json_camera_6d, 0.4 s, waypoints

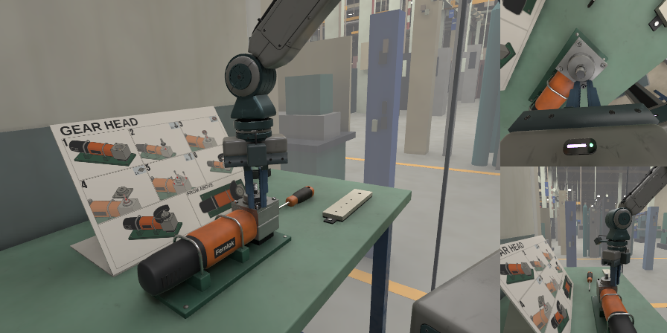R 13 64 569, 5 97 25, 100 -7 7, 12. Base. Camera 313, -6 -97 -25
{"arm": {"position": [0.013, 0.064, 0.569], "rotation": [-0.085, -0.250, 0.965, 0.995, -0.071, 0.069], "gripper": 0.012}, "base": [0.000, 0.000, 0.000]}

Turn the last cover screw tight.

{"arm": {"position": [0.012, 0.067, 0.556], "rotation": [-0.083, -0.252, 0.964, 0.995, -0.079, 0.065], "gripper": 0.012}, "base": [0.000, 0.000, -0.008]}
